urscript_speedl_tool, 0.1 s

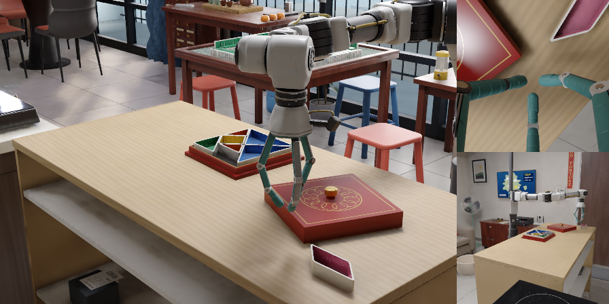R 110 555 1210, 0 100 0, -75 0 -66, 18, tips 0 -15 199, 14 8 200, -13 8 200. Base. Camera 652, 0 35 94, 100 1 0

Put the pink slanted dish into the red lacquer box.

speedl(in_tool([0.000, 0.000, 0.000, 0.00, 0.00, 0.00]), a=5)
rq_move(227)
set_thumb([0.000, 0.000, 0.000])
set_index([0.000, 0.000, 0.000])
set_middle([0.000, 0.000, 0.000])
set_base([0.145, 0.193, -0.01])
